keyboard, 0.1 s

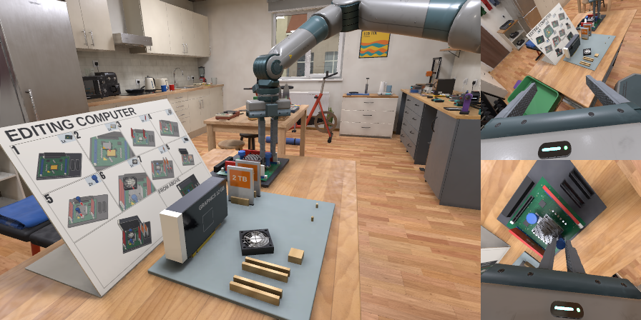R 80 254 814, 0 100 1, 98 0 21, 23. L -2 8 -3, -36 62 70, 93 19 30, 128. Base. Camera 337, -1 32 95, 100 3 0

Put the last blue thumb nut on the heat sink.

R> d1 e12 x23
